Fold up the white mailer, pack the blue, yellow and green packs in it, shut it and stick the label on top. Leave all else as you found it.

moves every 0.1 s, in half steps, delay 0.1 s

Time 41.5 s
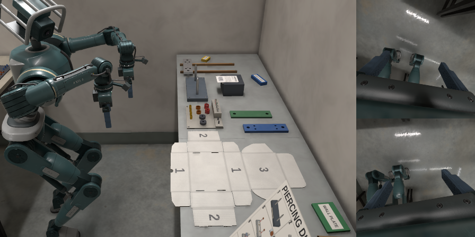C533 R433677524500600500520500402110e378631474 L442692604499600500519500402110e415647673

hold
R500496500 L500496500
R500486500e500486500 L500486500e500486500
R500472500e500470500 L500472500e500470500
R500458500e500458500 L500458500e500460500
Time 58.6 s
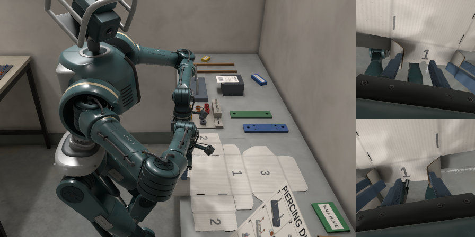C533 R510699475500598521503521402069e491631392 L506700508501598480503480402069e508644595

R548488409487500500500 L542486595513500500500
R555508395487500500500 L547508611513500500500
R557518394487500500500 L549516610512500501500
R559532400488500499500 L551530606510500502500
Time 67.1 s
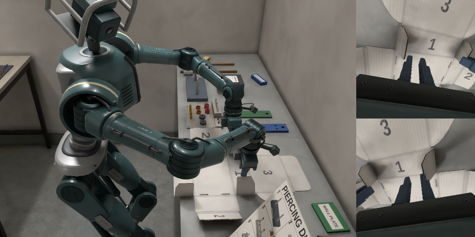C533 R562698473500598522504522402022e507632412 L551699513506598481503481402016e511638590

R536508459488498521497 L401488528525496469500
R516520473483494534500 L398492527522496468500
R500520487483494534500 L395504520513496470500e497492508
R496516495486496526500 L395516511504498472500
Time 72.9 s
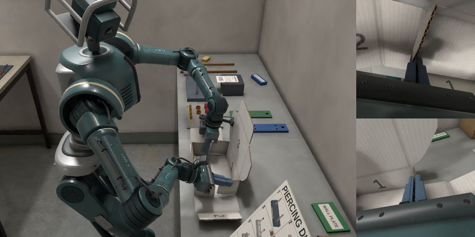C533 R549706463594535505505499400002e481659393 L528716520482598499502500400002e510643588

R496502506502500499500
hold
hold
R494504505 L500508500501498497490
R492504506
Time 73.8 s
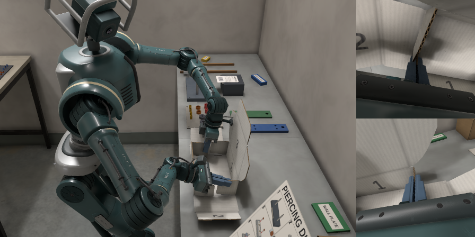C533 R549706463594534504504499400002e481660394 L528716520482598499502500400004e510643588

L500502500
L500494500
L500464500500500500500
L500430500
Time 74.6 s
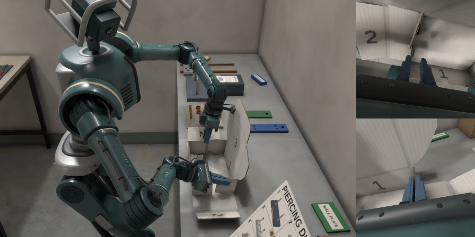C533 R548706464593535505506500400002e480660393 L528699521485599499502499400012e510633593

L515488579484500457500e442488613
L518490600478500444500e410494639
L520508605477500447500e394506628
L521530598479504455500
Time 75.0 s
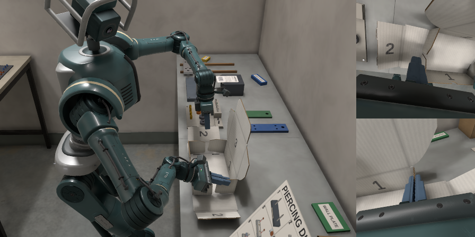C533 R548706464593535505506500400002e480659394 L531697536514598487501487401000e499632613

L523550593482506462500
L521558589484508466500
L517552574487506473500
L512538554491504480500
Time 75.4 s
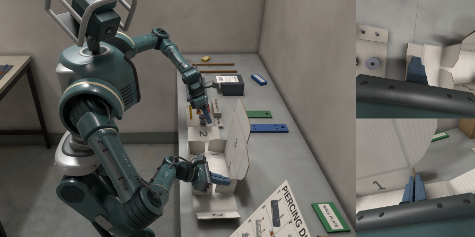C533 R548706464593535505506500400002e480659393 L536707558543586471490473404000e471637635

L508518527495502489500
L503506507
hold
hold
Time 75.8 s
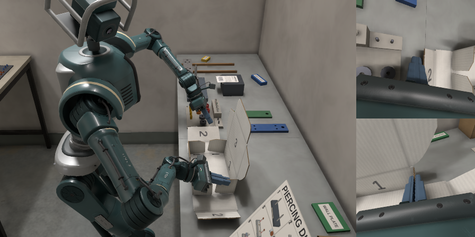C533 R548706464593535505506500400002e480659393 L537711563548581468486470405000e468638636

L489528501500498500500
L479552497500496500500
L484538481
L496506462
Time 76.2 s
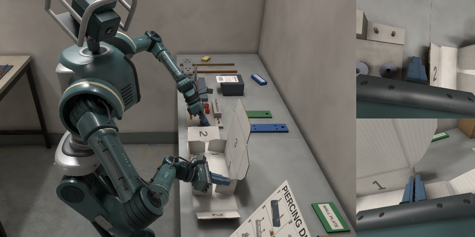C533 R548706464593535505506500400002e480659393 L534718562549581468488470405000e468642635

L502476453e531500486
L503460454498500501514
L503454450489506501500
L503458444480512500530
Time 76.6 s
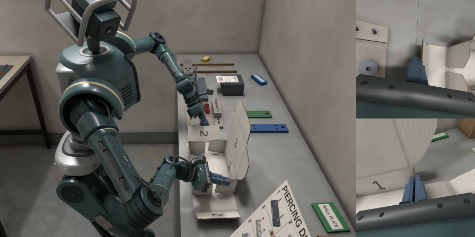C533 R548706464593535505506500400002e481659394 L535711552548580465487467406007e473641633

L504460443475516498500
L507464444472516497529
L510472440472518497500
L512482435473516499522
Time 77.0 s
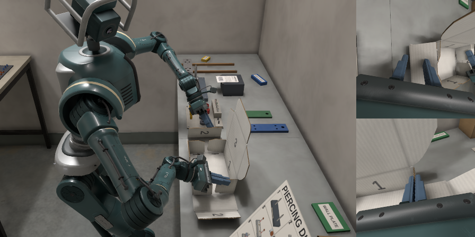C533 R548706464593535506506500400002e480659393 L536703540544571445476450417043e476640631

L510494431479512498500
L508506430491506500495
L503514435505498502500e544536458
L500518443518490501489e546536452
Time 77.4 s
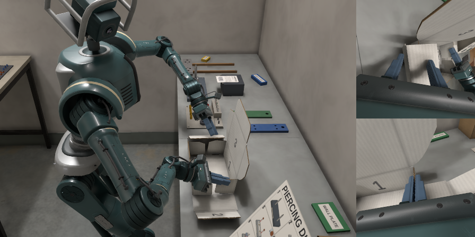C533 R548706464593535505506499400002e480659394 L538703527541566437471443423048e482644627

L498516461522486501500
R503506497 L498516481525484502495
L498518496528484503500
L496522502529484502491
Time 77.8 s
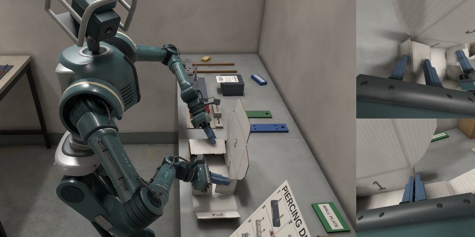C533 R548706464593535505506499400002e480660393 L537706519547576455481459411036e492651615

L495526504532482503500
L495530504535480504490
L495534509535480504489
L494540511533480505490
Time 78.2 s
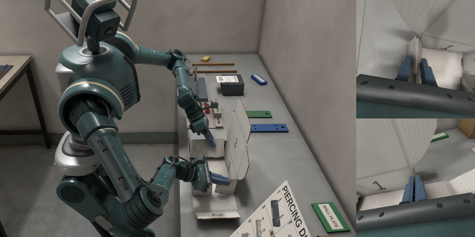C533 R548706464593535505506499400002e480659393 L537709520551583478493479402021e497653607

L495548513536480506500e532512435
L496550511535480508494
L501532511522486505496
L501526506
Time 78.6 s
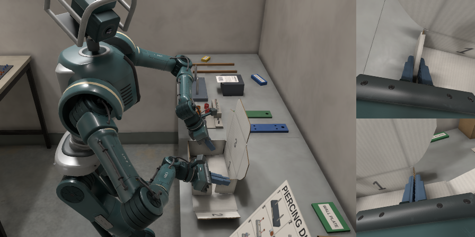C533 R548706464593535505506499400002e480660394 L536714522551586506507503400012e505655593

L501528506
R503506497501502497510 L501534506
L501536506503498503497
L501534506
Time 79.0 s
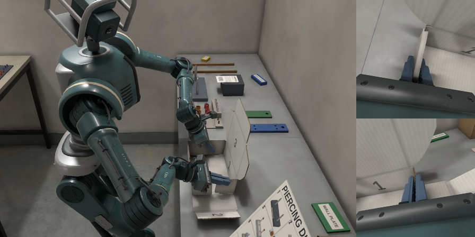C533 R548706464594535505506500400012e480660394 L536718522550586506507503400012e504656593

L501532506
L501536506505498502496
L502538508505498502508
L502542508
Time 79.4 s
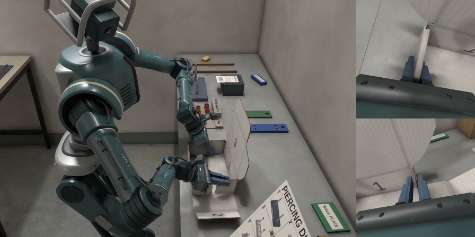C533 R548706464594534505506500400012e480660394 L536719522549587505507502400011e504657593

hold
hold
hold
R504504498500500500500 L502502499500500500500
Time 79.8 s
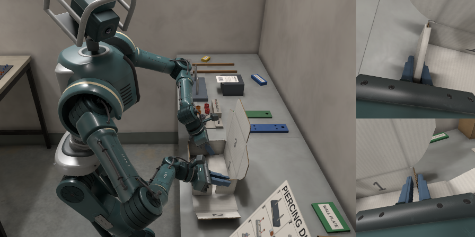C533 R548706464594534505506500400012e480660394 L536720522547588505507503400011e504657593

hold
R504502498
hold
L502506504502500499490
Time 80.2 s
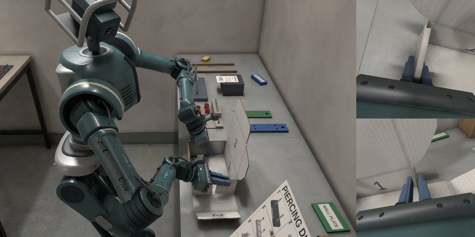C533 R548706464594535506506500400012e480660393 L536719522547588504506501400010e503657593

R501504497 L503512505503498497500
R502508495499502498500 L502528510508496494500
R504510494 L503540516511496490500
R502502499500500500500 L502500499500500500500
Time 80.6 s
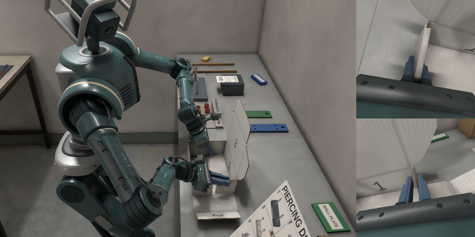C533 R548706464594534505505500400012e480660394 L536719522548588503506501400009e503657593

R501502502
R501502502500500500500
hold
hold
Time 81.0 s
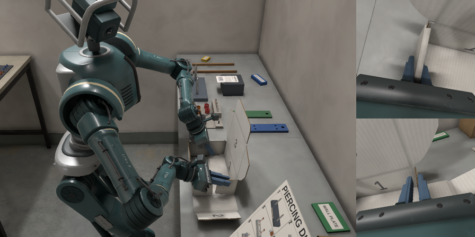C533 R548706464593535506506501400012e480660393 L536719521547588503505500400008e503658593

L503526512507496497500
L504546518510494493500
R502502499 L503550521511492490500
hold
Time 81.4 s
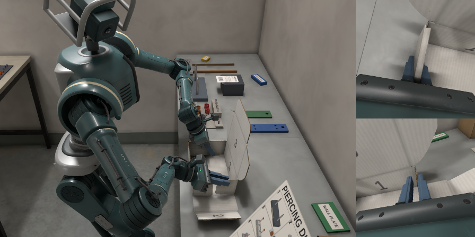C533 R547705464594535505506501400012e480660394 L536719521547588503505501400009e503658593

hold
hold
L503550521511494495510
L503550521511494495507
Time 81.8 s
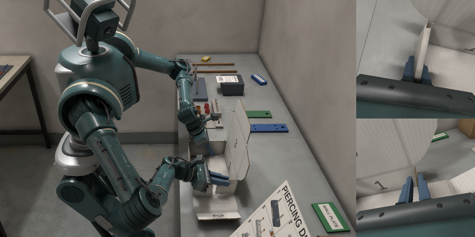C533 R547706464594535505506501400012e480660394 L536720521547588504506501400013e503658593

hold
L504544518
hold
hold
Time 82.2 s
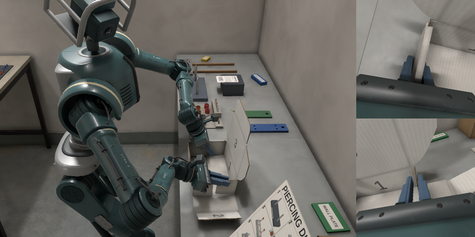C533 R547706464594535505506501400012e480660393 L536720522546588506507503400016e503659592

L505546515
L505550515
hold
hold
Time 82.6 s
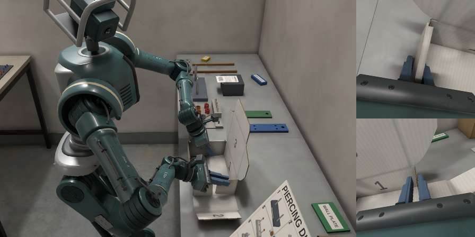C533 R547705464594535505506501400012e480660393 L536721522546589506507503400016e503659592

R504504500500500500506 L504538514e497510497
R504498500 L505528511
R500472500 L503518507
R497444497501498502482 L504510505
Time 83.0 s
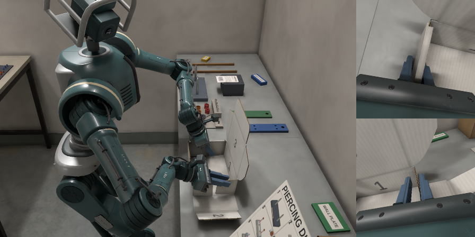C533 R548703464594535505506500400018e480659393 L536720522546588507508504400016e504658592

R492454484501496513500 L503510505
R490478469501494526500 L502510504
R485486454501492539500 L502512504
R480486443501490550500
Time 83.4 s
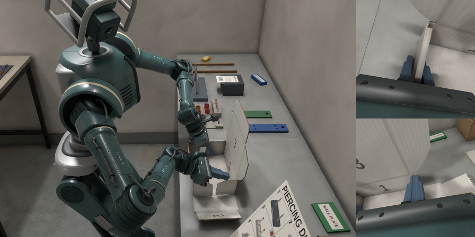C533 R545696460588547509509502400000e477652387 L536720522548588508508504400016e504658592

R479488439504488551500
R480492439505488548500
R488504435508488541500
R500530429512488532500
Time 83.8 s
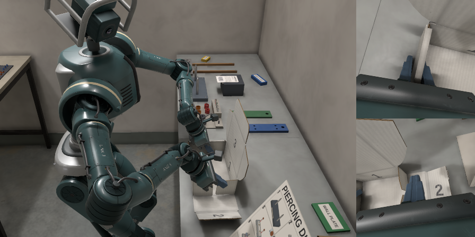C533 R541694444562576519516512402000e462634377 L536720522548587507508504400016e504658592

R511552420515488524500
R516562415516488519500
R517560422514488516500
R514548439511492510500
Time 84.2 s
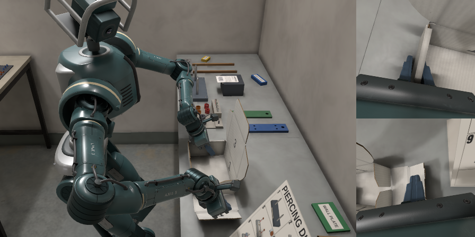C533 R544705427548581533521526406000e457632375 L536720522548587508508504400016e504658592

R509542463508494507500
R503552488e520510506
R499552512e526512508
R496528530e520506506
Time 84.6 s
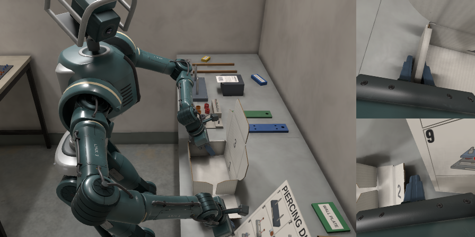C533 R545715423545581537523530407000e460634376 L536720522549587508508504400016e504658592

R498498543
R497470546
R496458548504498500514
R498456552513492500500
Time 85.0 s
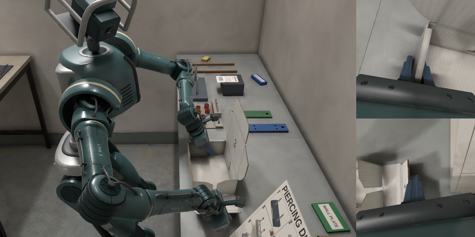C533 R544710433545581538524531408003e462633377 L536720522549587508508504400016e504658592

R497460556521488503527
R500462557526484503500
R502466556528484503524
R502476561529484502500
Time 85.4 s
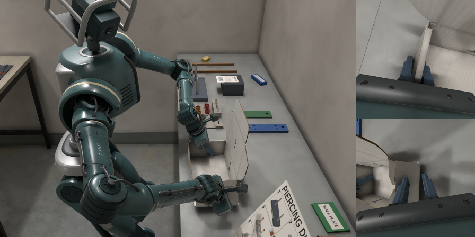C533 R544702445539573556532547418038e464634377 L536720522549587507508504400016e504658592

R502488565525486502518
R501500570518490501500
R500508566507496501494
R496512559494504501500e540486515
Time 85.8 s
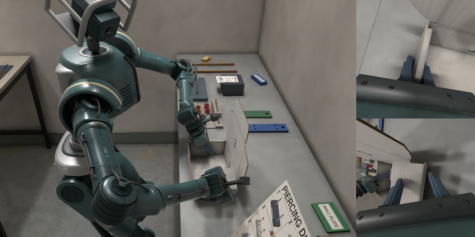C533 R544701459533565568538557427050e470638380 L536720522549587508508504400016e504658592

R495514551482508499491
R492516535478510499500
R492518517478512499494
R494520505475514498500
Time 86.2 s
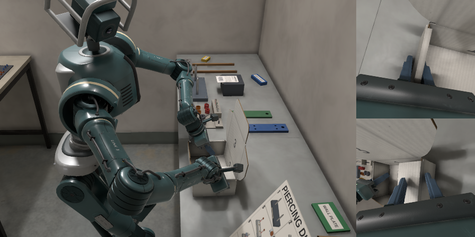C533 R543703467539573555532546417036e478633383 L536720522549587508508504400016e504658592

R494524501471516500490
R495530498468518502500
R492536502468520502488e539518528
R494538496467520500500e545518534
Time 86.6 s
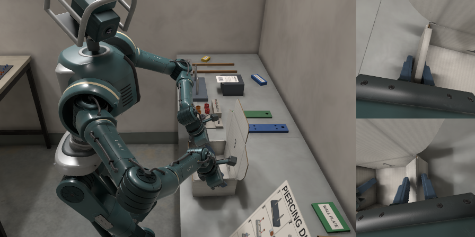C533 R543707465547583531520524405020e483636387 L536719522549587508508504400016e504658592

R494540496468518502495
R494550492467518504500
R496554491467520504491
R498542492478514504500
